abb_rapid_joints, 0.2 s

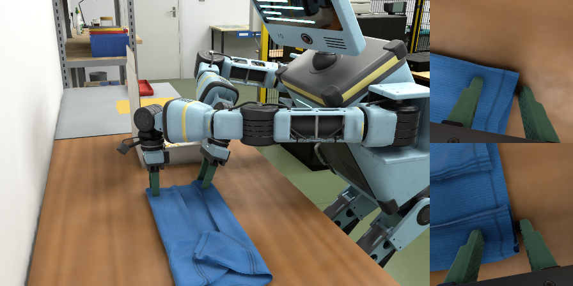R joints 135 18 -108 112 -108 69 -82, 501 -16 17, 37 9 -93, 4 -100 -8, 43. L joints 123 -12 -97 31 -89 90 -137, 647 -10 15, 1 10 -99, 0 -99 -10, 43. Torso joints 312. Base. Camera 769 1074 561, -25 -90 -35, -96 27 0
T_ROB_R: MoveAbsJ [134.6,18.1,-108.4,111.6,-108.5,69.0,-82.4], vmax, fine, tool0;
T_ROB_R: g_MoveTo 43.4;
T_ROB_L: MoveAbsJ [122.8,-11.6,-96.7,31.3,-89.2,89.7,-137.0], vmax, fine, tool0;
T_ROB_L: g_MoveTo 43.2;
Set_torso [311.8];
Set_base [0.0,0.0,0.0];

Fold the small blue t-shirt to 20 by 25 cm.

T_ROB_R: MoveAbsJ [134.4,18.0,-108.5,111.6,-108.5,68.9,-82.3], vmax, fine, tool0;
T_ROB_R: g_MoveTo 43.3;
T_ROB_L: MoveAbsJ [122.8,-11.7,-96.7,31.2,-89.2,89.7,-137.1], vmax, fine, tool0;
